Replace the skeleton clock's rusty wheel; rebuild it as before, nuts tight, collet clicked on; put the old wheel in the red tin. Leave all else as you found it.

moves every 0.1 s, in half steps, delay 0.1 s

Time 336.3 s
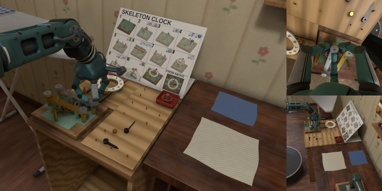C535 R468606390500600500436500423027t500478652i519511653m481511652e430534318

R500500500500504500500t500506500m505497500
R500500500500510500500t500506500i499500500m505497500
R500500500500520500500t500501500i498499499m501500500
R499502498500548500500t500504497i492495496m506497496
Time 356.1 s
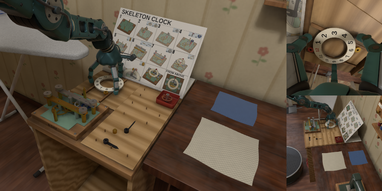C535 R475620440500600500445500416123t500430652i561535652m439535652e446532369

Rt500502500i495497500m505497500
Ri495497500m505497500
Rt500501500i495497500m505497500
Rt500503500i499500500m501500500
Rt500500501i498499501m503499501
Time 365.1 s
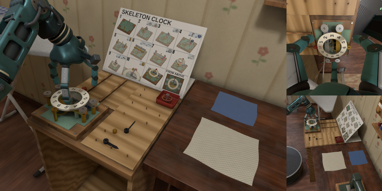C535 R456593387500600501415500447111t500434653i554531653m446531653e427562319

R581512427t500508500i490494500m510494500
R579516428499504498500t500508500i490494500m510494500
R577518429t500508500i490494497m510494497
R574524434499504498500t500508500i490494493m510494493
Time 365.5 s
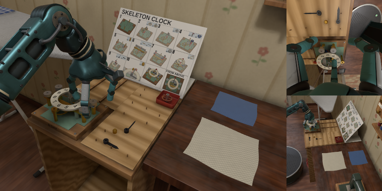C535 R474596370500600500414500449083t500444653i541524652m459524652e426563309

R556544451t500508500i490494488m510494488
R535562470t500510498i489494486m511494486
R514572485t500512493i490494490m510494490
R504570495t500512489i491495495m509495495
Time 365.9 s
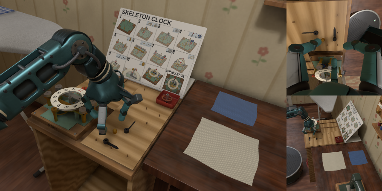C535 R482608363500600500414500450054t500456650i527516638m473516638e424563306

R500556500t500512487i492495499m509495499
R500538500t500512490i495497500m505497500
R500520500t500509494i495497500m505497500
Rt500507498
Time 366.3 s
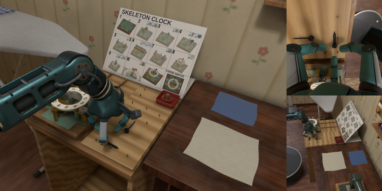C535 R483616362500600500414500450034t500470638i520512637m480512637e423563305

Rt500505500m502499500
Rt500505500
Rt500503499i499500499m501500499
Rt500503498i497498498m503498498
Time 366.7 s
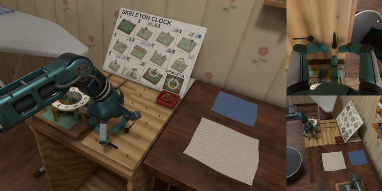C535 R483617362500600500414500450025t500478636i517510636m483510636e423563305

Rt500502500i501500500m500500499
Rm499500501
Rm498501501
hold
R500502500
R498510501
R497518500
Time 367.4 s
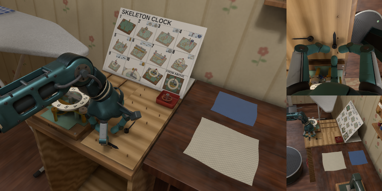C535 R483617363500600500414500450025t500479637i518510636m482510636e423563305

R497528500500498500500
R499534498
R500532500
R500522500
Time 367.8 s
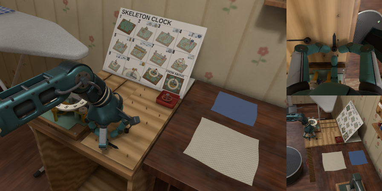C535 R482623362500600500414500449025t500479637i518510636m482510636e423563305

R501510502
R500504500
hold
hold
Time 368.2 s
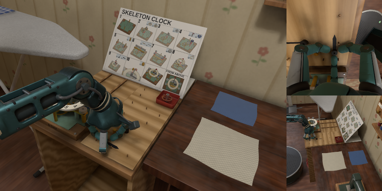C535 R482625363500600500414500449025t500479637i518510636m482510636e423563305

Rt500505500i496497500m504498500
hold
Rt500505500m504498500
Rt500504500i495497500m504497500
Rt500504500m504497500
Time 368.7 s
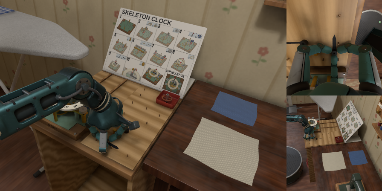C535 R482625362500600500414500449016t500484637i514508637m485508636e423563305

Rt500504500i496497500m504497500
Rt500500499i498499499m502499499
Rt500502497i496498496m504498496
R500494500i496497496
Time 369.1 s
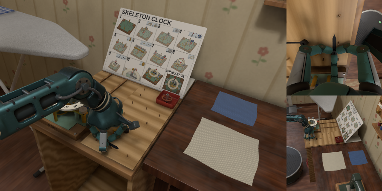C535 R482625362500600500414500449012t500486637i512507637m487507637e423563305

R500480500
R498462501
R497444502m503498498
R488430511t500502499
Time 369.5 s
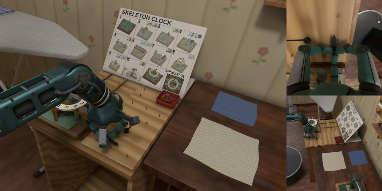C535 R482618363500600500414500449012t500486636i512507636m488507636e422563304

R476420524500498500500
R460426540
R443444554
R431460562
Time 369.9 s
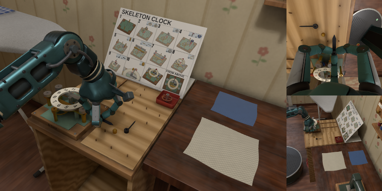C535 R474603370501600500414501448012t500486636i512507636m488507636e425563307

R428468567500498503500
R426474569
R424480570501498502500
R429486566
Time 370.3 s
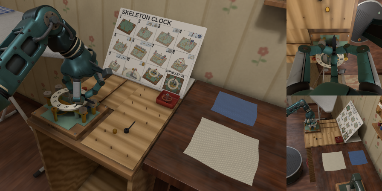C535 R461598382501600500415500448012t500486636i512507636m488507636e427563312

R440494557
R457504540
R478518520
R495520506
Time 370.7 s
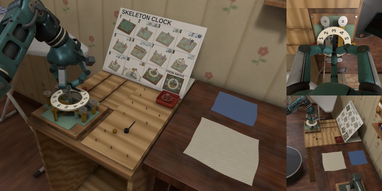C535 R450598392501600500415501447012t500486636i512507636m488507636e426562321

R500512500500498500500
hold
hold
hold
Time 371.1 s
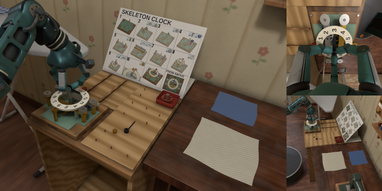C535 R449600393501600500415501447012t500486636i512507636m488507636e426562321

hold
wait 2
R500506500
R499512498
R499516498
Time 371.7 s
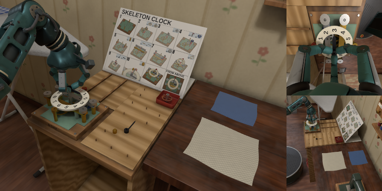C535 R449601393501600500415501447012t500486636i512507636m488507636e426562320

R500514500
R500508500
hold
hold
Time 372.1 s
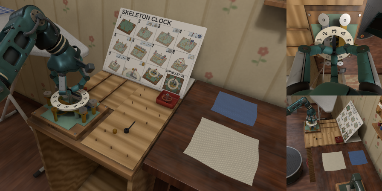C535 R449603393501600500415501447012t500486636i512507636m488507636e426562320

Ri497497497m502497499
hold
hold
Ri497497498m503497498
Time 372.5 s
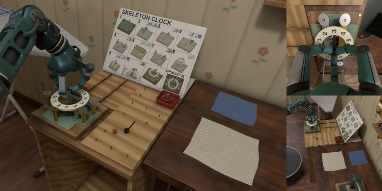C535 R449603393501600500415501447012t500486636i512507636m487507636e426562320

hold
hold
R500510500
R500520500i497497498m503497498
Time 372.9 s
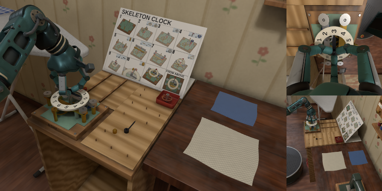C535 R449603393501600500415501447012t500486636i512507636m487507636e426562320

R500526500i497497497m503497498
R500522500i497497497m503497498
R500514500i497497497m503497498
Ri497497498m503497498
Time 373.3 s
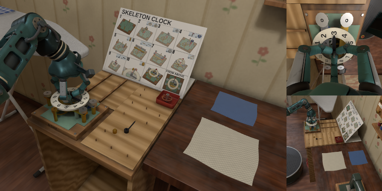C535 R449608393501600500415501447012t500486636i512507636m487507636e426562319

Ri497497498m503497498
Ri497497498m502497498
Ri498498498m502498498
Rt500501500i499499500m501499500
Rt500499500i501500500m499500500
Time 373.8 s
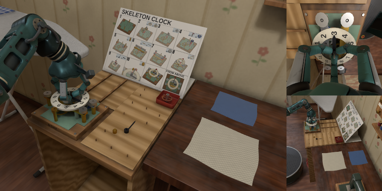C535 R449608393501600500415501447013t500485636i513507636m487508636e426562319

Rt500498500i501501500m499501500
Rt500498500i502501500m498501500
Rt500497500i502501500m498501500
Rt500496500i504502500m496502500
Rt500496500i504502500
hold
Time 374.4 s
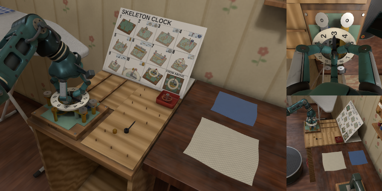C535 R449608393501600500415501447021t500481636i516509636m484510636e426562319

hold
R500498500
R500486500
R502470499
R509450496
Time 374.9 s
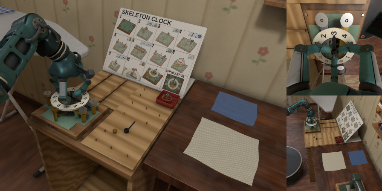C535 R449606393501600500415501447024t500480636i518510636m482510636e426562319

R520442491500504500500
R548460481500512500500
R576488469498520501500
R595510461498526501500
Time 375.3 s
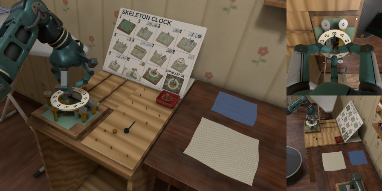C535 R454598391501600501414501450024t500480636i518510636m482510636e427562320

R598520459500530500500
R598528459499532498500
R595532461499534498500
R593538462499534498500
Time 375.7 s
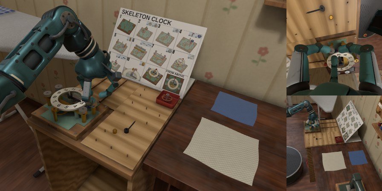C535 R476602382499600500404499471024t500480636i518510636m482510636e431562320

R587546464500532497500
R578548468500526497500
R563546475501520497500
R539540485499514498500
